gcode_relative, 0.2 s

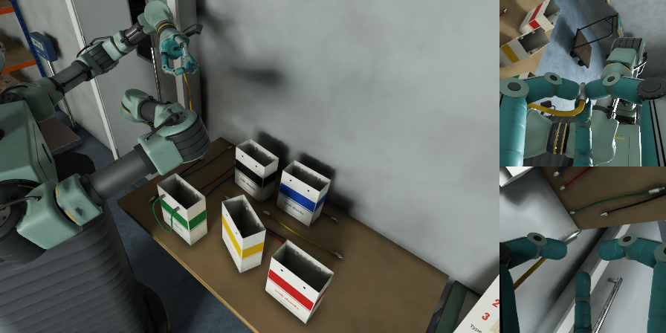R 491 126 1123, 58 23 -78, -67 68 -30, 35, tips 0 -26 133, 22 12 132, -22 12 132. L 515 91 1372, -1 -94 -34, 8 -34 94, 7, tips 0 11 132, 10 -6 131, -10 -5 131. Base. Camera 227 -730 1801, 40 62 -68, 87 -49 6

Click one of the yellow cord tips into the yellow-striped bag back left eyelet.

T1 G91 G1 X0.7 Y0.2 Z-0.4 A-0.2 B0.0 C0.3 S36.4
T2 G91 G1 X0.1 Y-0.5 Z0.0 A0.0 B0.0 C0.0 S6.0
